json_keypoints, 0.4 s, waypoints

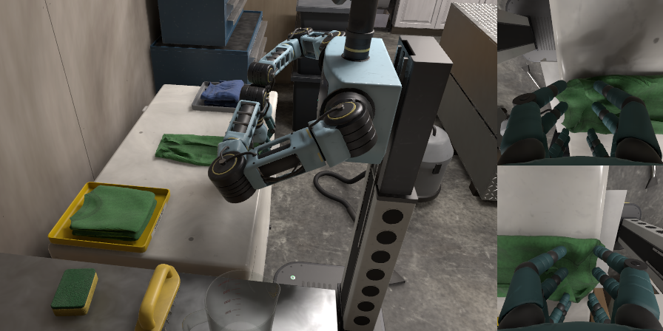R 304 -173 41, 0 14 -99, -100 -1 0, 37, tips 18 -27 131, 19 26 131, -19 26 131, -19 -27 131. L 307 -60 40, 0 -14 -99, 100 1 -1, 37, tips 18 27 131, 19 -26 131, -19 -27 131, -19 26 131. Base. Camera 193 983 764, 10 -80 -59, -99 -13 1
{"right": {"points": [304.6, -189.3, 160.3, 332.7, -172.7, 41.4, 275.9, -173.1, 41.5], "thumb": [18.5, -26.6, 131.3], "index": [18.6, 26.4, 131.0], "middle": [-18.6, 26.1, 130.7], "ring": [-18.6, -26.7, 131.1]}, "left": {"points": [307.4, -43.0, 159.0, 335.3, -59.5, 40.1, 278.4, -59.8, 40.4], "thumb": [18.2, 26.6, 131.4], "index": [18.6, -26.5, 131.1], "middle": [-18.6, -26.7, 131.1], "ring": [-18.6, 26.4, 131.3]}, "base": [0.0, 0.0, 0.000]}

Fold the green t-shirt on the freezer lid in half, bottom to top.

{"right": {"points": [304.2, -188.3, 141.4, 332.8, -171.8, 22.5, 275.5, -172.2, 22.5], "thumb": [18.5, -26.8, 131.3], "index": [18.6, 26.8, 131.0], "middle": [-18.6, 26.4, 130.8], "ring": [-18.6, -26.3, 130.7]}, "left": {"points": [310.6, -42.9, 139.5, 338.3, -58.9, 20.5, 281.7, -59.2, 20.8], "thumb": [18.2, 26.9, 131.6], "index": [18.6, -26.2, 131.1], "middle": [-18.6, -27.0, 131.3], "ring": [-18.6, 26.7, 131.4]}, "base": [0.0, 0.1, 0.000]}
